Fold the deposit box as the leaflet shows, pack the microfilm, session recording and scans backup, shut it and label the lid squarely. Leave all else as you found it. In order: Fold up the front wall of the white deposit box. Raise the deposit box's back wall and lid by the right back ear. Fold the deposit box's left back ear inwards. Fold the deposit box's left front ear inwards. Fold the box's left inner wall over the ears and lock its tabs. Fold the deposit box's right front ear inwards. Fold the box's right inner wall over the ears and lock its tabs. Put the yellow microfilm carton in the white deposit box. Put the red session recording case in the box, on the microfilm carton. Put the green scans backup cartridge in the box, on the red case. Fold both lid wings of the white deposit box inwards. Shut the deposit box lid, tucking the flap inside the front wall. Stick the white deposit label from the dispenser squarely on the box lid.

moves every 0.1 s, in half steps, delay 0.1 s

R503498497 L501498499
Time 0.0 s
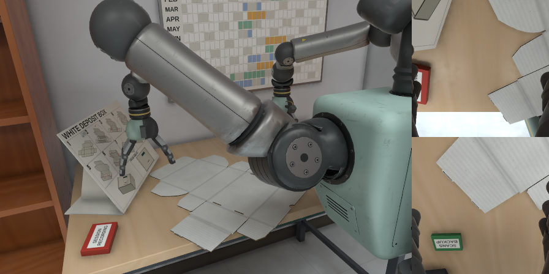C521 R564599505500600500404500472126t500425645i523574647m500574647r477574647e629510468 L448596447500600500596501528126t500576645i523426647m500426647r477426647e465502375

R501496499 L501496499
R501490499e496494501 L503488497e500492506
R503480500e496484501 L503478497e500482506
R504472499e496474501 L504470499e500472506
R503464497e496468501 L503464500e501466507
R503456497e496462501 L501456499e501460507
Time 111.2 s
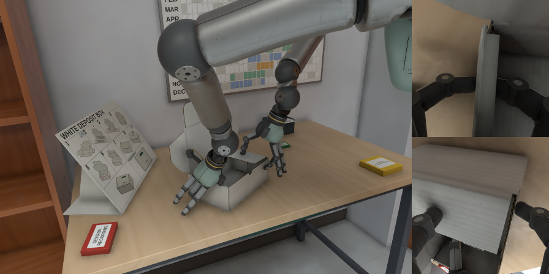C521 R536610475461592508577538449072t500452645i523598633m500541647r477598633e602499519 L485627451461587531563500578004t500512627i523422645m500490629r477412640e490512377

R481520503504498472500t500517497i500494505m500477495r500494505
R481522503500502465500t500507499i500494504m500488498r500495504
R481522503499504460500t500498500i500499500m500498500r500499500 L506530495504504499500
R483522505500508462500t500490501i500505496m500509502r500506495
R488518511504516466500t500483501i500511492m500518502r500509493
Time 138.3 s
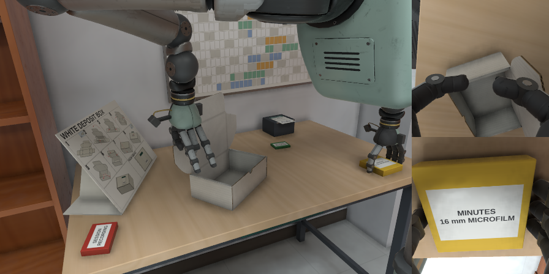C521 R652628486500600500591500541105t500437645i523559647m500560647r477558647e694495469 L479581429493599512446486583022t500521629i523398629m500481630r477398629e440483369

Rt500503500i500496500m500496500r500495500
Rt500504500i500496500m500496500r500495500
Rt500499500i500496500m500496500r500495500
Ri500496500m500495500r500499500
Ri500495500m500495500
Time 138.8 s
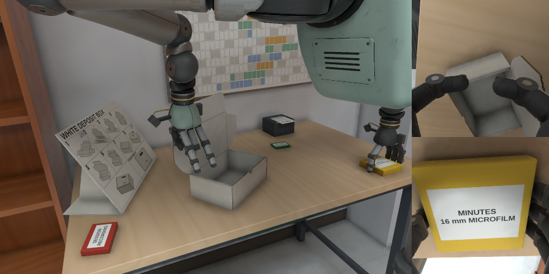C521 R652628486500600501591500540097t500439645i523554647m500554647r477552646e694495469 L479581429493599512446486583022t500521629i523398629m500481630r477398629e440483369

Ri500495500m500495500
Rt500505500i500501500m500499500r500499500
Rt500510500i500499500m500499500r500496500
Rt500514501i500497500m500497500r500494500
Rt500515501i500493500m500493500r500493500
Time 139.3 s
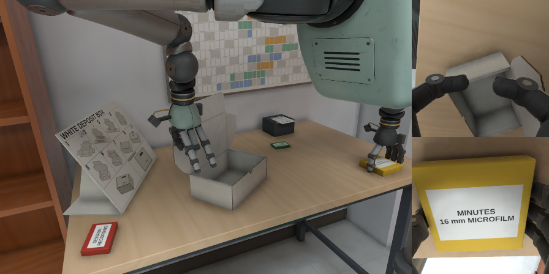C521 R652628486500600500591500540094t500440645i523553647m500552646r477552646e694495469 L479581429493599512446486583022t500521629i523398629m500481630r477398629e440483369

Rt500513501i500492500
Rt500514501i500491501m500491501r500491501
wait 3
R499454499
R497408497
R493388495500504500500
R483392494500510500500
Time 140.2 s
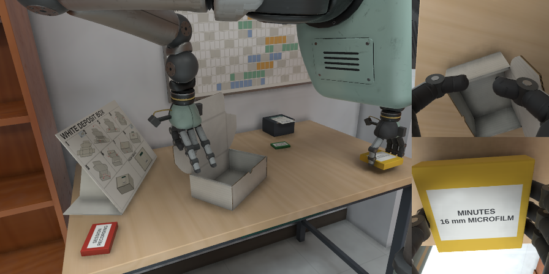C521 R652618486500600501591500541092t500441645i523551647m500551647r477550647e699491462 L479581429493599512446486583022t500521629i523398629m500481630r477398629e440483369

R461412493500520500500
R441440492500530500500
R432466491500536500500
R428484490500538500500
R428496487499538501500
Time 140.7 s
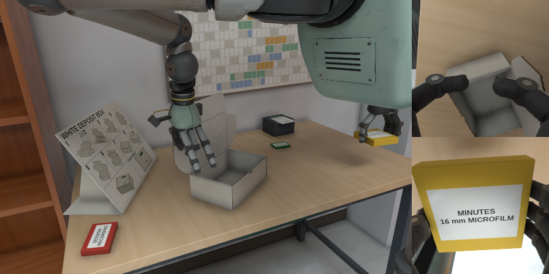C521 R640598484500600501598500520092t500441645i523551647m500551647r477550647e700489460 L479581429493599512446486583022t500521629i523398629m500481630r477398629e440483369

R430498486499538501500
R429498484500538500500
R431500487500538500500
R428500487500538500500
R430500488500538500500
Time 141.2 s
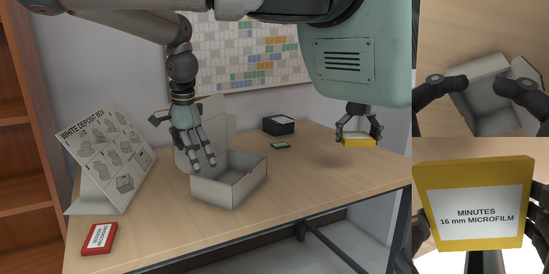C521 R621598481500600500599500485092t500441645i523551647m500551647r477550647e687495477 L479581429493599512446486583022t500521629i523398629m500481630r477398629e440483369

R428500487500538500500
R428500487501538501500
R430498488501538501500
R430498488500540500500
R431500487500538500500e417512543
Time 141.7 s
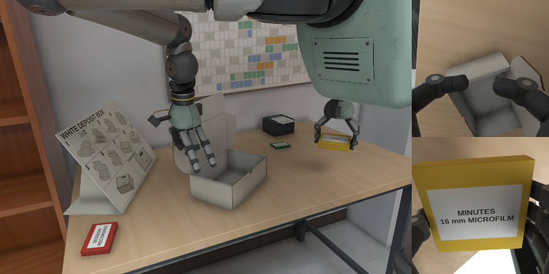C521 R602599479500600501588500452092t500441645i523551647m500551647r477550647e669501492 L479581429493599512446486583022t500521629i523398629m500481630r477398629e440483369

R428500487500538500500e413504541
R431500487500538500500e412492537
R431500487501538501500e405480533
R430498488501538501500e410484526
R430498488500538500500e411482522
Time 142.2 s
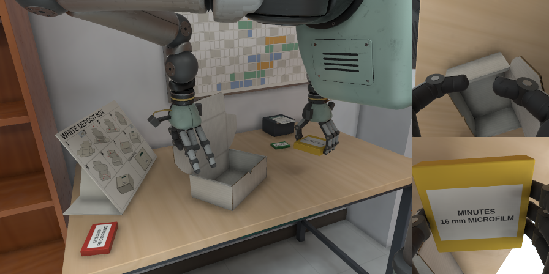C521 R583599476500600501565500424092t500441645i523551647m500551647r477550647e645500503 L479581429493599512446486583022t500521629i523398629m500481630r477398629e440483369

R431500487499538501500e413490512
R433500489501538501500
R433500489500538500500
R433498489500538500500e424496499
R431498487500538503500e422488495
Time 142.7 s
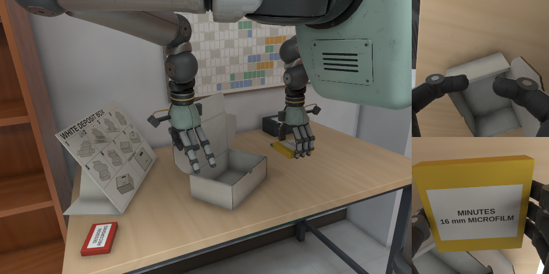C521 R564600473501600500534500406092t500441645i523551647m500551647r477550647e622499506 L479581429493599512446486583022t500521629i523398629m500481630r477398629e440483369

R430498488501538501500e425494492
R433500489500536500500e434504490
R433500489500538500500e437506487
R433500489501538501500
R433498489501538501500e433500480
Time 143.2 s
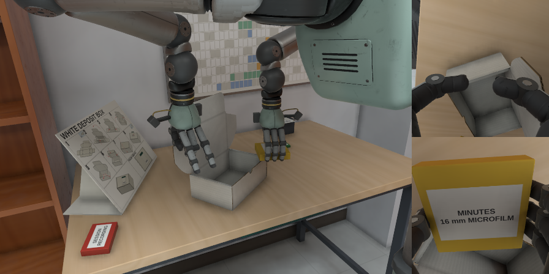C521 R545600470501600500500500400092t500441645i523551647m500551647r477550647e603499503 L479581428493599512446486583022t500521629i523398629m500481630r477398629e440483369

R433500489499536501500e434490479
R431498490500536503500e437496476
R431498490501538501500e440506473
R435500489500538500500e443514471
R434500490500538500500e443514468
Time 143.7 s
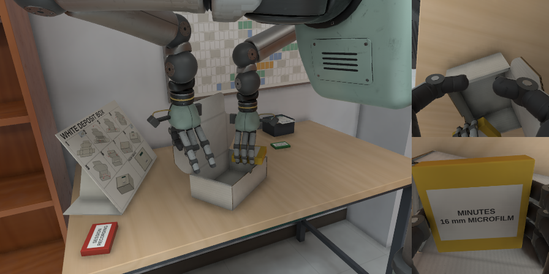C521 R526601468500600500465501407092t500441645i523551647m500551647r477550647e585499497 L479581428493599512446486583022t500521629i523398629m500481630r477398629e440483369

R440500490501534501500e449514468
R464498493500520503500e472510482
Re490500492
hold
R506496500
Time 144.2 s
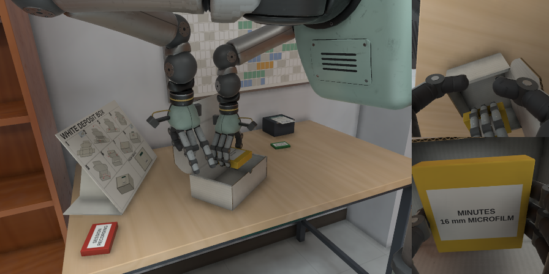C521 R513601465500600500443500418092t500441645i523551647m500551647r477550647e576501491 L479581428493599512446486583022t500521629i523398629m500481630r477398629e440483369

hold
hold
hold
R506498500
hold
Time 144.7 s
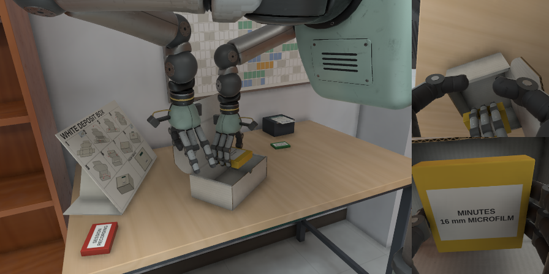C521 R513601466500600500444500417092t500441645i523551647m500551647r477550647e576501492 L479581428493599512446486583022t500521629i523398629m500481630r477398629e440483369

hold
hold
R501498499501502499500
R501512499
R503536500500500500500
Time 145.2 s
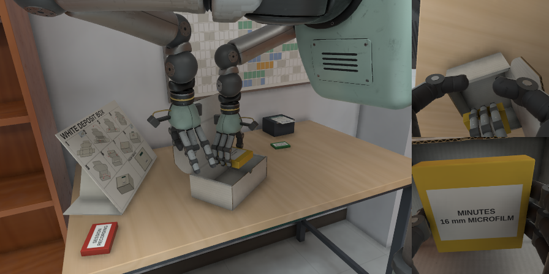C521 R514601466500600500443500418092t500441645i523551647m500551647r477550647e576501492 L479581428493599512446486583022t500521629i523398629m500481630r477398629e440483369

R503554503
R503556503
R503558503
R501558504
R503552503
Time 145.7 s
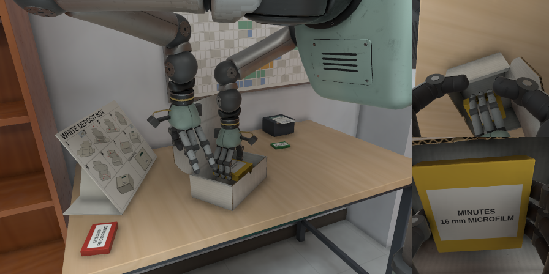C521 R513614466500600500443500418092t500441645i523551647m500551647r477550647e575509489 L479581429493599512446486583022t500521629i523398629m500481630r477398629e440483369

R504536502
R503524500
R503518500
R503514500
R503512500
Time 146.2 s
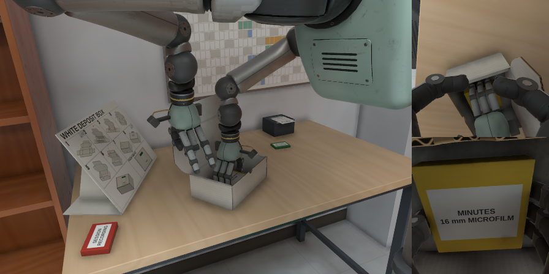C521 R513625467500600500443500418092t500441645i523551647m500551647r477550647e574516486 L479581428493599512446486583022t500521629i523398629m500481630r477398629e440483369

R503510497t500508501i500496500m500496500r500497500
Rt500501500i500500501m500500501r500500501
R503504500t500499500i500501500m500501500r500501500
Ri500501500m500501500
Rt500499500i500501500m500501500r500501500
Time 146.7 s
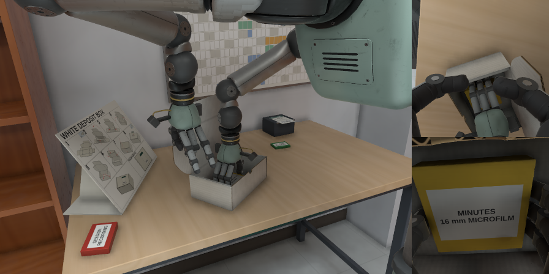C521 R513626467500600499443499418095t500440645i523553647m500552647r477552647e574517486 L479581428493599512446486583022t500521629i523398629m500481630r477398629e440483369

Ri500501500m500501500
R504502499t500496500i500505500m500506500r500505500
Rt500493500i500510500m500511500r500511500
Rt500492500i500513499m500514499r500515499
Rt500493500i500515499m500515499r500516499
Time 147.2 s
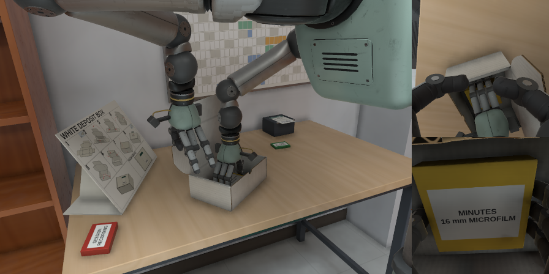C521 R513627467500600499443499418104t500436645i523557647m500557647r477557647e574517486 L479581428493599512446486583022t500521629i523398629m500481630r477398629e440483369

Rt500496500i500515498m500509499r500510499
Rt500499500i500511498m500502500r500502500
Ri500506499r500497501
Ri500496501m500497501
Ri500493502r500496501
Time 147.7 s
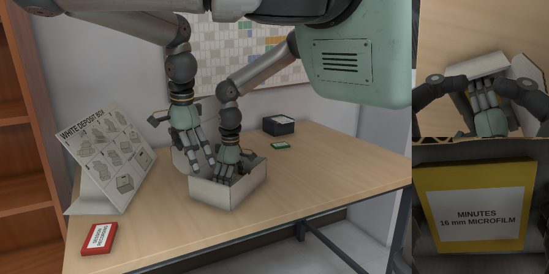C521 R513627467500600500443500418122t500430644i523576645m500570646r477571646e574517486 L479581428493599512446486583022t500521629i523398629m500481630r477398629e440483369

Ri500493501
Rr500498500
Ri500497500r500498500
hold
Lt500502503i500501501m500498503r500501501
Ri500500501m500498500 Lt500513512i500508506m500486511r500508506
Lt500531518i500518513m500467518r500518513
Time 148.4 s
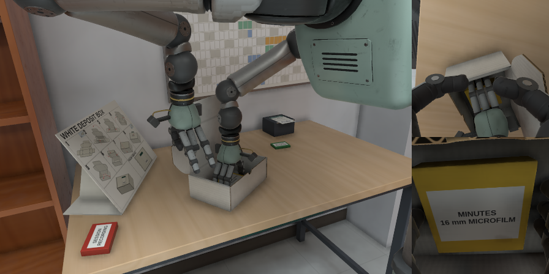C521 R513627467500600500443500418121t500430644i523568646m500568647r477567647e574517486 L479581428493599512446486583023t500521629i523398629m500481631r477398629e440483369

Lt500544514i500523514m500458514r500524515
Rr500501500 Lt500542506i500521512m500463506r500521512
Lt500526500
Ri500500499 Lt500514497m500487498
Rm500501500 Lt500508497i500503501m500494498
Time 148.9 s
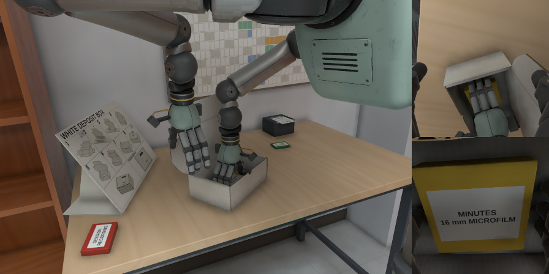C521 R513627467500600500443500418119t500430645i523568647m500567647r477568647e574517486 L479581428493599512446486583119t500570647i523423646m500432648r477423646e440483369

Lt500507497i500501500
R503496500t500499500m500502500r500501500 L499500499i500501500r500501500
R501460499t500498500i500502500m500503500r500502500e497472508 L467508487497508500500
R500416500r500502500e502446520 L429518473496518498500t500501499
R503394503501498499500 L411522465494522497500
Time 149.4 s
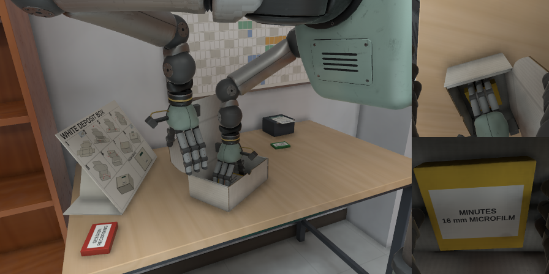C521 R514624467500600500443500418123t500429644i523569646m500569647r477569646e574515487 L476582428493599511448487584126t500578644i523427647m500426647r477426647e439483366

R505390506501494499500 L405522462494524497500t500498501
R516410515501482499500 L405522465494524500500t500498501
R527440521501470499500 L411522468494524500500
R534462528503464500500 L411522468494524500500
R533478527503462500500 L409522466494522500500e502504479
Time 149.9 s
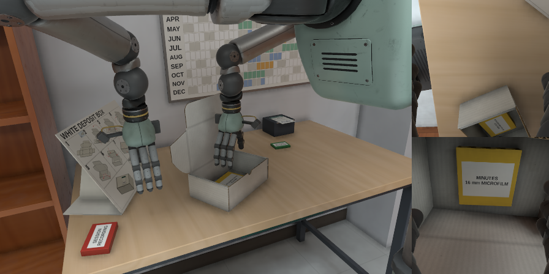C521 R516600470500600502454502411125t500428644i523570646m500571646r477571646e579499494 L450589418498600506467493594126t500576644i523427647m500426647r477426647e438487348

R534484526503462500500e526474517 L405524465494522500500e500498492
R533488524503464500500 L409524466494522500500
R533488527504464502500 L414536468496520501500
R534492526503464500500 L422550471497514500500
R534490526503462500500 L432562473497508500500
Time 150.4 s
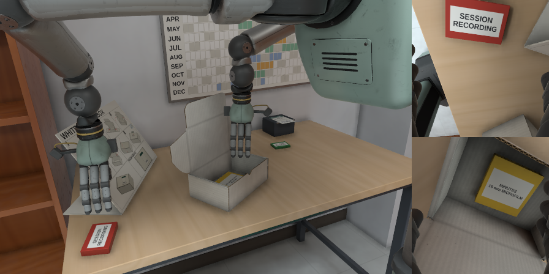C521 R525596477498600505488505401125t500428644i523570646m500571646r477571646e588493499 L425597409500600501487499599126t500576644i523427647m500426647r477426647e438488345

R534492526503462500500 L443570476
R534492526504464502500 L467548487
R534490526504464502500
R536488524503462500500
R534490526503464500500 L506496497501500501500
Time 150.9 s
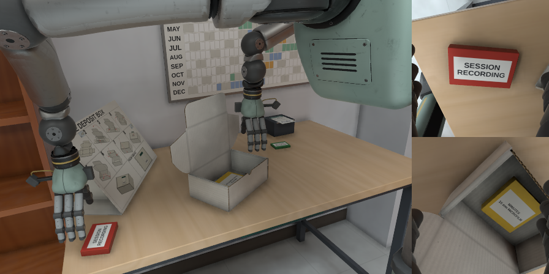C521 R533593485496600507523508403125t500428644i523570646m500571646r477571646e598488503 L413610404501600500490501600126t500576644i523427647m500426647r477426647e438493350

R534490526504464499500e531478507
R534490526506464500500
R531490525504462502500 L501498501
R534490526503462500500
R536490527503462500500
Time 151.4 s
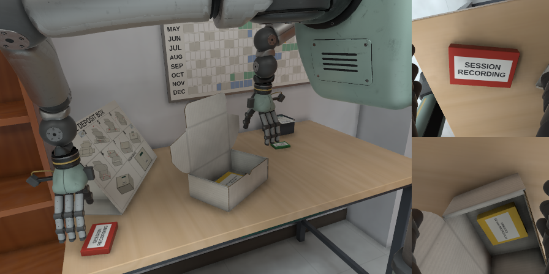C521 R541591492493599509554511417125t500428644i523570646m500571646r477571646e608483505 L413610404500600500490500600126t500576644i523427647m500426647r477426647e438494349

R536490527503464500500
R534490526504464502500
R533490524504464502500
R522494515503478500500
R508498506500492500500
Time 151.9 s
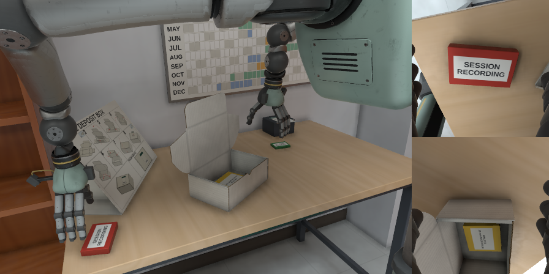C521 R550589499489599509579514441125t500428644i523570646m500571646r477571646e621480506 L413610404500600500490500600126t500576644i523427647m500426647r477426647e438494349

hold
R501498499500500500500
R503498497
hold
L504496499
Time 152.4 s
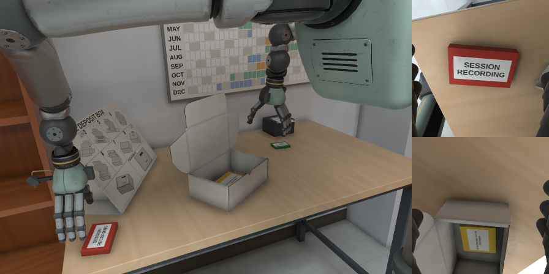C521 R550588500489599508581514444125t500428644i523570646m500571646r477571646e622480506 L413610404500600500490500600126t500576644i523427647m500426647r477426647e438494349

R504500499 L504496502
L504496502
hold
hold
L518520502
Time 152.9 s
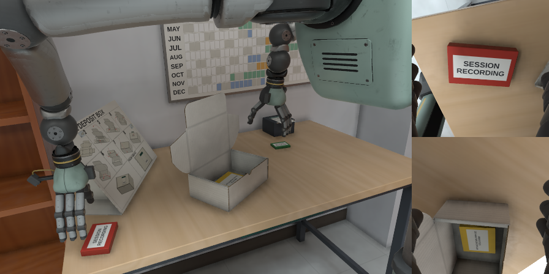C521 R551589500489599508581514444125t500428644i523570646m500571646r477571646e622480506 L413610404500600500490500600126t500576644i523427647m500426647r477426647e438494349

L535542506
L541552509
L534548507
L524542502
L511534500
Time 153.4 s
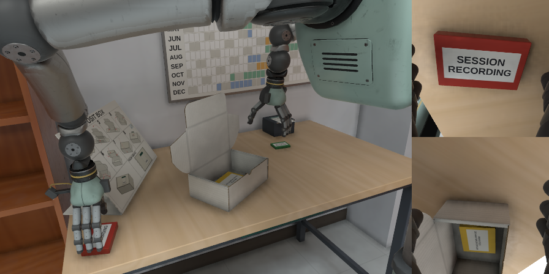C521 R551589500489599508581514444125t500428644i523570646m500571646r477571646e622480506 L421622406500600500490500600126t500576644i523427647m500426647r477426647e438498353

L506532500
L504530499
L503518497
L501504499
Le500498511
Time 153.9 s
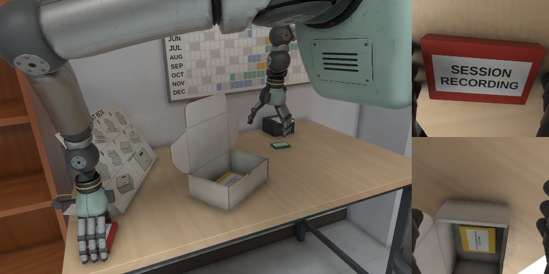C521 R551589500489599508581514444125t500428644i523570646m500571646r477571646e622480506 L422629406500600500490500600126t500576644i523426647m500426646r477426646e439503356

Lt500497500i500502500m500503500r500503500
Lt500494500i500505500m500506500r500506500
hold
Lt500495500i500506500m500506500r500506500
Lt500495501i500507501m500507501r500507501
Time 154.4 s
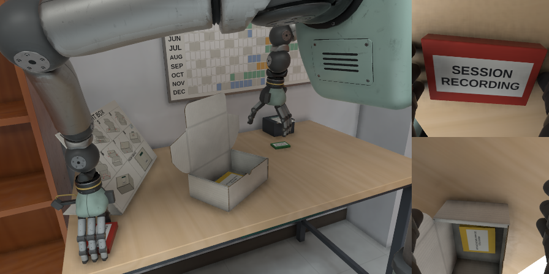C521 R551589500489599508581514444125t500428644i523570646m500571646r477571646e622480506 L422629406500600499490501600123t500571644i523429646m500430646r477430646e439502357

Li500507501m500507501r500507501
Lt500496501i500507501m500507501r500507501
Li500507501m500507501r500507501
Lt500496500i500507501m500507501r500507501
Lt500496500i500507501m500507501
Lt500496500m500507501r500506501
Lt500496500i500507500r500506500
Lt500496500m500507500
Lt500496500i500507500r500506500
Lt500500501i500507501m500507501r500501501
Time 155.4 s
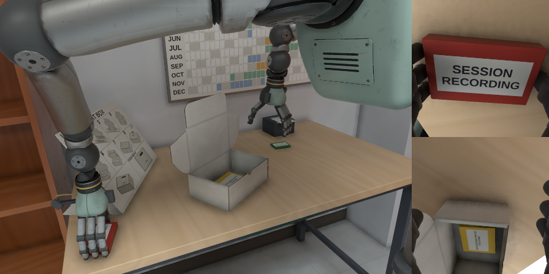C521 R551589500489599508581514444125t500428644i523570646m500571646r477571646e622480506 L421628406500600499490501600107t500565644i523440646m500440646r477440646e439502357

Li500508501m500502501
Li500508501
Lt500497501i500503501m500503501r500502501
Lt500492501i500504501m500505501r500505501
Lt500487501i500506501m500508501r500507501
Lt500486502i500508501m500509501r500509501
Lm500510501
Li500509501r500509501
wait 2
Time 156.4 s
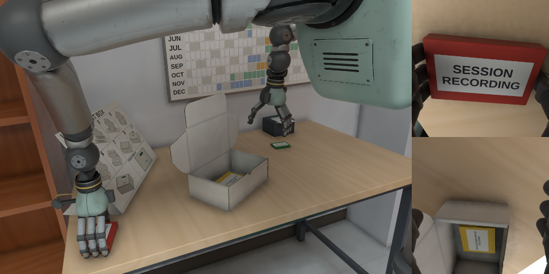C521 R551589500489599508581514444125t500428644i523570646m500571646r477571646e622480506 L422628406500600499490501600104t500564645i523442646m500441646r477441646e439502357

L501456499
L503410500
L508384500501496501500
L521390500500490500500
L541406506500478500500
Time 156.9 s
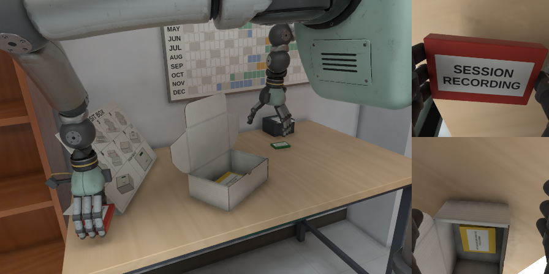C521 R551589500489599508581514444125t500428644i523570646m500571646r477571646e622480506 L422611406500600500488500599104t500564645i523442646m500442646r477442647e438495350

L559430508500468500500
L566458510499464499500
L569478510499462499500
L572488510499462499500e497494514
L570492509500462500500
